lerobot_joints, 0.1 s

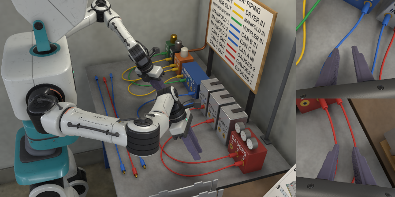R joints 98 43 -110 106 -118 83 -80, 539 -282 938, 37 -34 -86, -55 -83 9, 29. L joints 101 31 -112 107 65 -69 120, 540 127 938, 47 4 -88, 53 -81 24, 29. Torso joints 390. Base. Camera 136 -1004 1815, 22 76 -61, 96 -28 0
{"right_j1.pos": 98.2, "right_j2.pos": 42.9, "right_j3.pos": -110.2, "right_j4.pos": 105.9, "right_j5.pos": -117.6, "right_j6.pos": 83.5, "right_j7.pos": -80.3, "right_grip.pos": 23, "left_j1.pos": 100.9, "left_j2.pos": 30.9, "left_j3.pos": -112.1, "left_j4.pos": 107.5, "left_j5.pos": 64.7, "left_j6.pos": -68.9, "left_j7.pos": 120.3, "left_grip.pos": 22, "t1.pos": 390.4, "forward.pos": 0.0, "left.pos": 0.0, "turn_left.pos": 0.0}

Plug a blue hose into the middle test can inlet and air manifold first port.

{"right_j1.pos": 97.3, "right_j2.pos": 41.1, "right_j3.pos": -109.3, "right_j4.pos": 108.9, "right_j5.pos": -115.7, "right_j6.pos": 88.8, "right_j7.pos": -68.9, "right_grip.pos": 23, "left_j1.pos": 102.6, "left_j2.pos": 36.4, "left_j3.pos": -114.1, "left_j4.pos": 113.1, "left_j5.pos": 65.9, "left_j6.pos": -73.4, "left_j7.pos": 126.0, "left_grip.pos": 22, "t1.pos": 390.2, "forward.pos": -0.1, "left.pos": 0.0, "turn_left.pos": 0.0}
